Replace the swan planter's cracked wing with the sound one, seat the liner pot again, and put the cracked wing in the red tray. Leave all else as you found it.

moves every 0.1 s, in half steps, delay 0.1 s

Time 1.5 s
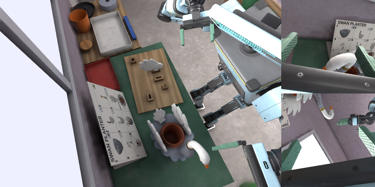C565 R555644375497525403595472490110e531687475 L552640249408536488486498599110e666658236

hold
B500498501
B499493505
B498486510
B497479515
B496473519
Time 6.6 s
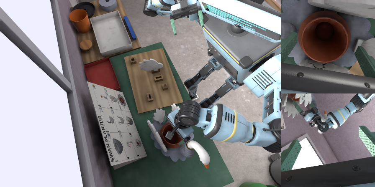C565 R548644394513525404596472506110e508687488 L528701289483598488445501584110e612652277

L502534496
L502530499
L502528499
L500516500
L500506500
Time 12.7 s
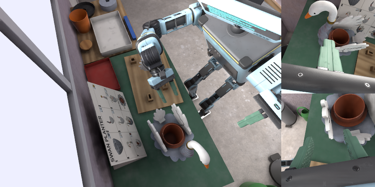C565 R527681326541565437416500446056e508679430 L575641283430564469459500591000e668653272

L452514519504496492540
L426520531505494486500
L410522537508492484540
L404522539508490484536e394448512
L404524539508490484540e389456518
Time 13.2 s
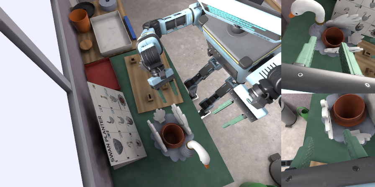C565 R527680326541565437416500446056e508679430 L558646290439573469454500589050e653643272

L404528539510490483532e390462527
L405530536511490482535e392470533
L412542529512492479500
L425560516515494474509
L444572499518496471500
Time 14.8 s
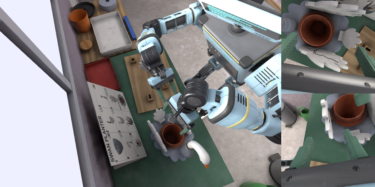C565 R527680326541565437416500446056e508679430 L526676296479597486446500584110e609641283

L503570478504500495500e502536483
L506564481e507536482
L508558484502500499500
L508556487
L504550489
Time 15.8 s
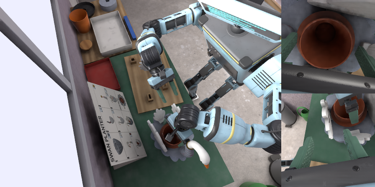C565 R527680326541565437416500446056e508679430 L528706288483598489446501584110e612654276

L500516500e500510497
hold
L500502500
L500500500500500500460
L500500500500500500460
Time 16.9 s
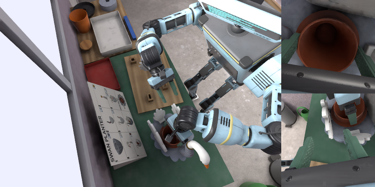C565 R527680326541565437416500446056e508679430 L528710288484598488446501584100e612656276

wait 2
L500482500
L501460502
L500438503
L500426503e497472510
L498418504e494472512
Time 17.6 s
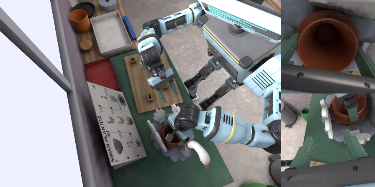C565 R527681326541565437416500446056e508679430 L529702288484598488446501584100e612653277

L498412504e494468515
L495402504
L498402504
L498418504
L498444501
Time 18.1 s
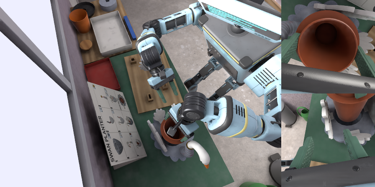C565 R527680326541565437416500446056e508679430 L528678289484598488446501584100e610642282

L498472501
hold
L500500500
hold
L501496502500500503500
L509480506496500508500e514500492
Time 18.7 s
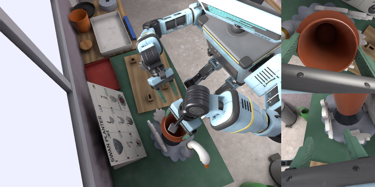C565 R527681326541565437416500446056e508679430 L528670289484598488446501584100e610639284

L520460513491500514500
L532440519487500520500
L544428525484502525500
L560432517483504528500e576484481
L574446509485504526500e585500474
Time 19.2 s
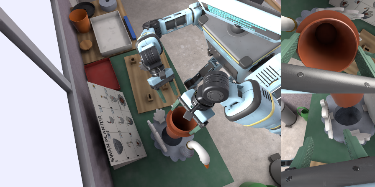C565 R527680326541565437416500446056e508679430 L534658293469593479446501584100e619634282

L586460498486506525500e594512472
L588468491487506522500e597522472
L591472484487508522500
L588474477487510522500
L584476465488512521500
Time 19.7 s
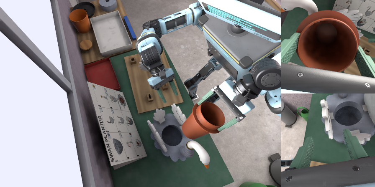C565 R527680326541565437416500446056e508679430 L559646292444577469452500588100e651641273

L576478458490514520500
L560484463490512517500
L537490472494508512500
L516494485498504507500
hold
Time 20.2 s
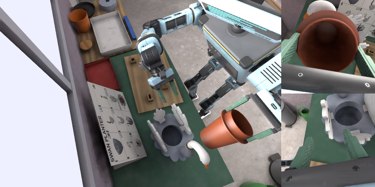C565 R527680326541565437416500446056e508679430 L575642283430565470460500592100e668652272

hold
L500500500
R502502499500500500496
R510512487
R518526474500500500494
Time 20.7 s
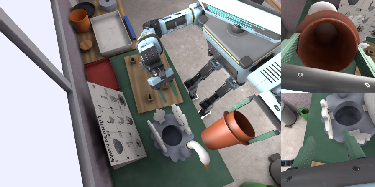C565 R527681325541565437416500446052e508680429 L575641282430564470460500592100e668652272

R524534465
R528538461498500501495
R530540460
R528538461e516512471
R522534466e514506475
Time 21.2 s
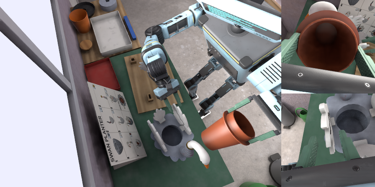C565 R534691315541565436416500445041e511684423 L575641282430564470460500592100e668652272

R517528472
R514522479
R512518483
R507510490
hold
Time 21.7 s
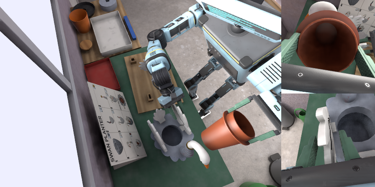C565 R538697309541565436416500445041e514686418 L575641282430564470460500592100e668652272

hold
R500500500500500500460
R500500500
hold
hold
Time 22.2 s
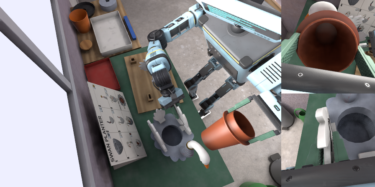C565 R538697309541565436416499446011e515686417 L575641282430564470460500592100e668652272

hold
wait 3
R500480500
R500460503
R499434506
R499422508
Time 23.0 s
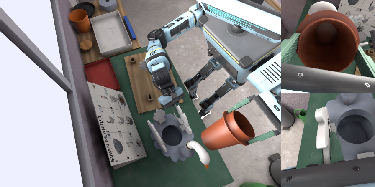C565 R538693309541566436416499446009e515684417 L575641282430564470460500592100e668652272

R497426512
R498446514
R499470508
hold
hold
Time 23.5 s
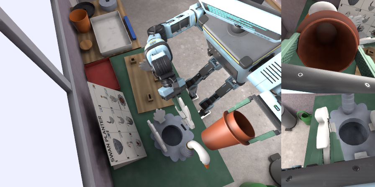C565 R538678312541566436416499446009e514675416 L575641282430564470460500592100e668652272

hold
hold
R495492526e485496524
R490486553e472494549
R484478582e465500566
R483472600
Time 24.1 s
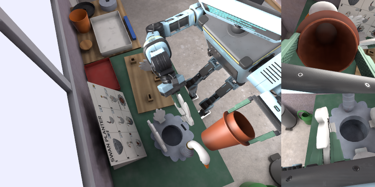C565 R536676319541566436416499446009e509675425 L575642282430564470460500592100e668653272

R480470607
R480472607
R476474605500502497500
R470480603501506494500e483504590
R453492590503514488500e488510591
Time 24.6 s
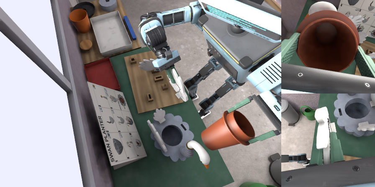C565 R531669348540565436415500447009e503677449 L575641282430564470460500592100e668653272

R437504572504522479500e495520584
R431514552504526475500e500524570
R431520534504528475500
R432522526502530476500
R434524522502530476500
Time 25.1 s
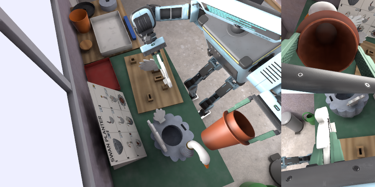C565 R514672363538560429408519467009e503683467 L575641282430564470460500592100e668653272

R432524523504530475500
R434524522504530475500
R432524523504530475500
R434524522503530478500
R432524523503530478500
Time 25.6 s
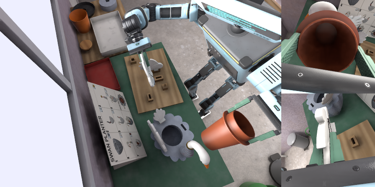C565 R498678369531554422408539492009e504687475 L575641282430564470460500592100e668653272

R432524523502530476500
R432524523502530476500
R432524523504528475500e504498519
R431526524504528475500e504498515
R431524524502530476500
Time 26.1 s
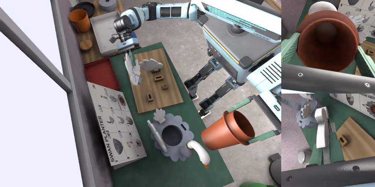C565 R477685376519551416423561519009e506689481 L575641282430564470460500592100e668653272

R432526523502530476500
R432526523503530478500
R434524525505530476500
R434524525504530475500
R431524524502530476500
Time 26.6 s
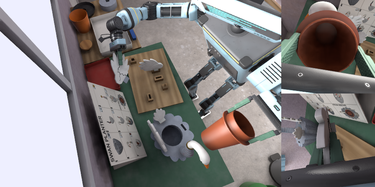C565 R459692383507551414447575540009e506690482 L575641282430564470460500592100e668653272

R431526524502530476500
R434526525502530476500
R434526525503530478500
R432526526505530476500
R434524525504528475500
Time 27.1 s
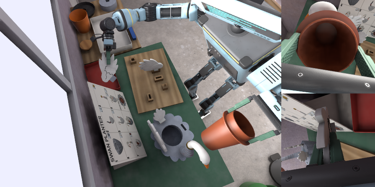C565 R442699389496552415476582552009e506689478 L575641282430564470460500592100e668653272

R435526524502528476500
R438524524503528480500
R452518519504522485500
R470510513502514489500
R485504506
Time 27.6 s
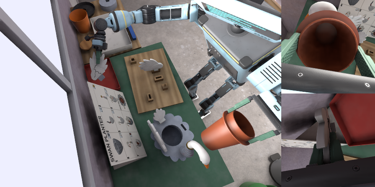C565 R425706395487557419506582556009e503686469 L575641282430564469460500592100e668652272

hold
hold
R502500499500502500500
hold
hold
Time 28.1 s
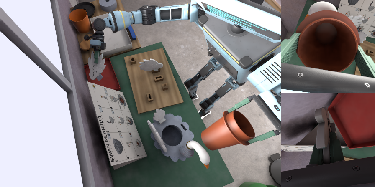C565 R423707396485558420510582557009e503685467 L575641282430564470460500592100e668653272

R498516494
R498536487
R498552481
R498556481498500501500
R500558480
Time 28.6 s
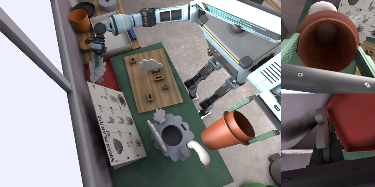C565 R423715393485557419510582556009e504689463 L575641282430564470460500592100e668653272

R500552483
R499542488
R499530496
R500524500
R501520502
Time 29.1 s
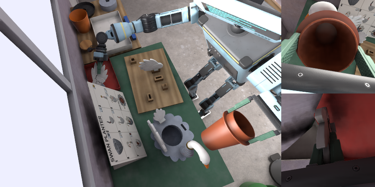C565 R422727390485557419510582556009e504693458 L575641282430564470460500592100e668652272

R500512500
hold
hold
hold
hold
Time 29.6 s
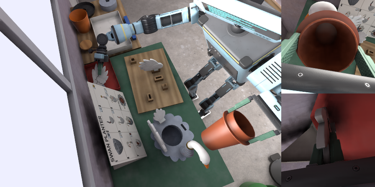C565 R422729390485557419510582556009e504694457 L575641282430564470460500592100e668652272

R500502500500498500540
R500502500500498500540
R502500499502500499540
R501500502502500499540
R500500503500500500540
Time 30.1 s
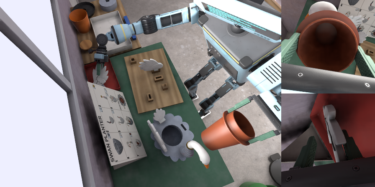C565 R423729390486557419510582556053e504693456 L575641282430564470460500592100e668653272

R500500500500500500540
R500500500500500500535
hold
hold
hold
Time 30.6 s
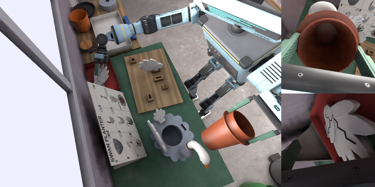C565 R423729390486557419510582556110e504693456 L575641282430564470460500592100e668653272

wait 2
R503504518500502500500e498506534
R506506538502502499500
R510504553
R511494552500500500500
R511488554
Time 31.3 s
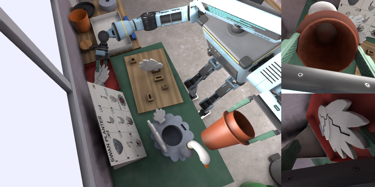C565 R424730398485557420511582557110e505695465 L575641282430564470460500592100e668653272

R510476553
R508456551
R508432547
R508412531502498499500
R512402513505496496500
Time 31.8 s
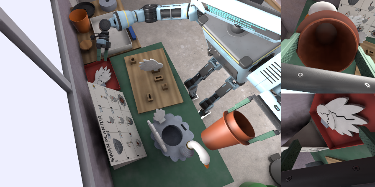C565 R427715412485558420510582557109e507691482 L575641282430564470460500592100e668653272

R530412497512492493500
R550430490522486489500
R560456487528482487500e493454490
R564476485529480486500e492460483
R565486484528480484500
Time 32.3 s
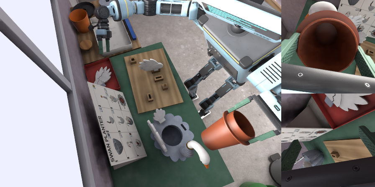C565 R440699410501573432510568573109e505679481 L575641282430564469460500592100e668652272

R566490481528480484500
R564490482529480486500
R565488484529478486500
R565488484529480486500
R565488484531480484500
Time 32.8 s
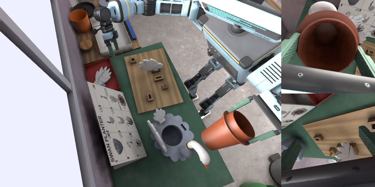C565 R456696405521586453503547588109e503675475 L575641282430564470460500592100e668652272

R564486485528480484500
R564486485528480484500e498468461
R564486485529480486500e499462458
R562484486529480486497e503458460
R564488485528480484500e504456459
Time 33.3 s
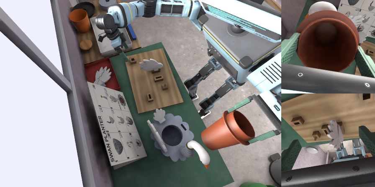C565 R473693401539590483491522597109e503667464 L575641282430564469460500592100e668652272

R566494488528482484470e508450464 Le503500500
R570510490525482486500e510454480
R570538497523486488463e505472486
R556544501514490492500e501492502
R531540504505496496500e498510514
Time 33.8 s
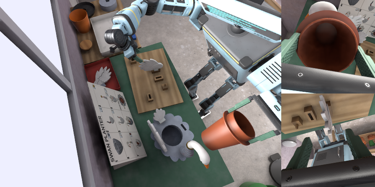C565 R491697398551585512477500597057e504656457 L575641282430564470460500592100e668652272

R512524503e497508510
Re498502504 Le493504498
R502502499
hold
hold
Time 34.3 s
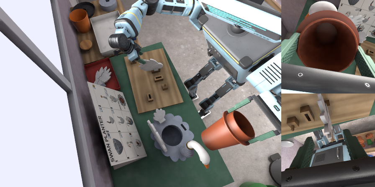C565 R494701399552585513476500597055e504657459 L575641282430564470460500592100e668653271

R512518503500500500494
R524538505500500500486
R530552507
R533554508
R530550507
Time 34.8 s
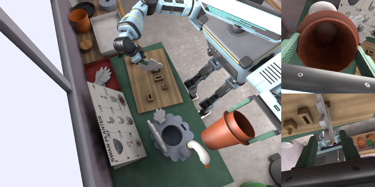C565 R499710400551585513476500597041e503660462 L575641282430564470460500592100e668653272

R525540506
R521534504
R518528504500502500503e500504510
R510516503
R503504500500500500495
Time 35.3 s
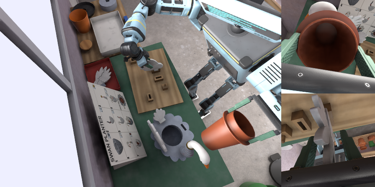C565 R505719401552585512477500597044e503665466 L575641282430564470460500592100e668653272

hold
R500500500500500500460
hold
hold
hold
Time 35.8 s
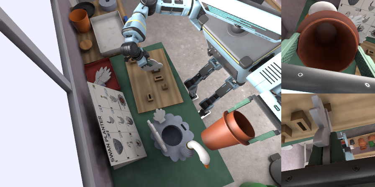C565 R505720401552585512477500597009e503664466 L575641282430564470460500592100e668653272

hold
hold
R500482500
R500462500
R499440498
R499422498
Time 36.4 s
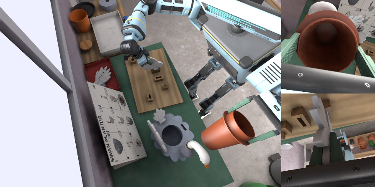C565 R505712401551585512477500597009e503662466 L575641282430564470460500592100e668653272

R500408500
R500408500e509456496
R500426500e508464494
R500448500e506474495
R500474500
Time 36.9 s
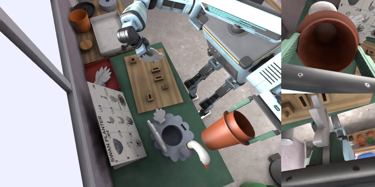C565 R505693401551585512477500597009e505654466 L575641282430564470460500592100e668653272

hold
R500498500
R500498500
R502498496
R509496478499508498500
R519490458499518498500
